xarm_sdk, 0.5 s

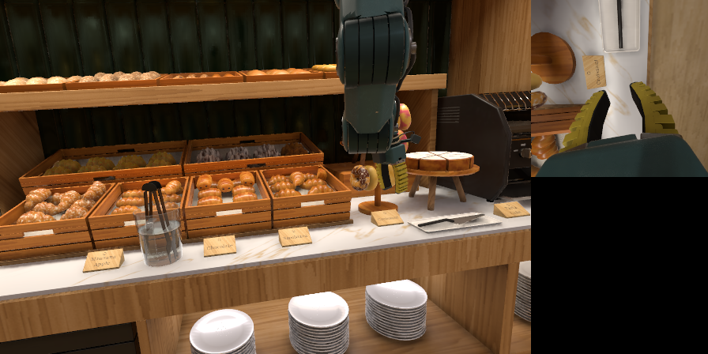R -234 -286 137, -19 -5 -98, -21 98 -1, 38. Base. Camera 265 498 361, -15 -97 -19, -99 16 -6
arm.set_servo_cartesian([-234.1, -286.0, 136.7, -179.4, -11.0, -168.1])
arm.set_gripper_position(348)
base.move(0.0, 0.0, 0.0)

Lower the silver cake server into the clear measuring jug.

arm.set_servo_cartesian([-342.5, -286.4, 85.5, -179.4, -2.7, -177.7])
arm.set_gripper_position(322)
base.move(0.1, 0.0, 0.0)
